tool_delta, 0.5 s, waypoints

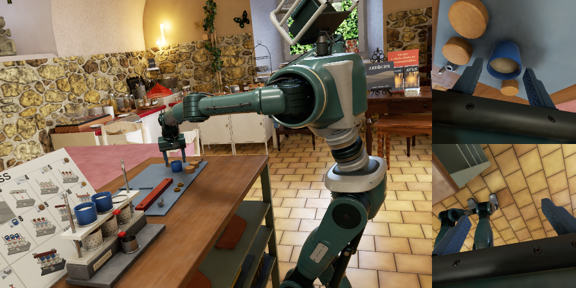R 265 359 1654, 0 100 0, 56 0 83, 110. L -233 425 1469, -4 94 34, -99 0 -10, 63. Base. Camera 1341, -3 25 97, 99 13 0

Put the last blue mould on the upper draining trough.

L503500509500500500500 B500500500
